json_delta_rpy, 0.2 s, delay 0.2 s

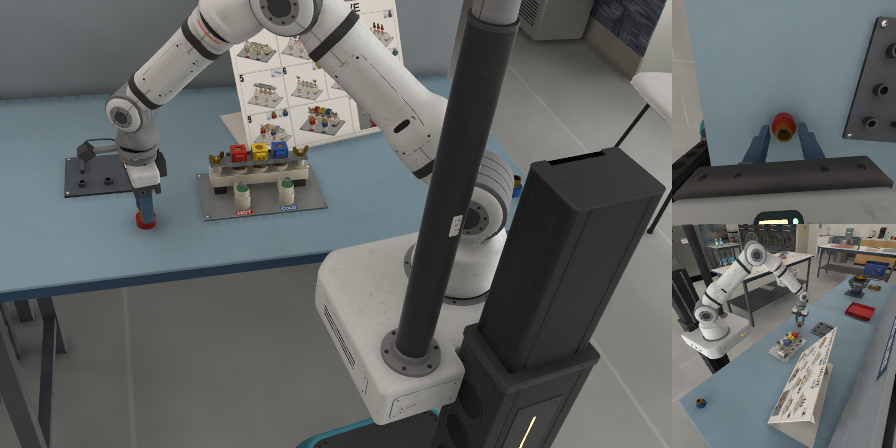R 433 447 37, 0 0 -100, 100 4 0, 40. Base. Camera -607 564 893, 68 -34 -65, -38 -92 9

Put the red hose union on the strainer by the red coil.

{"arm": {"grip": 0.01}}
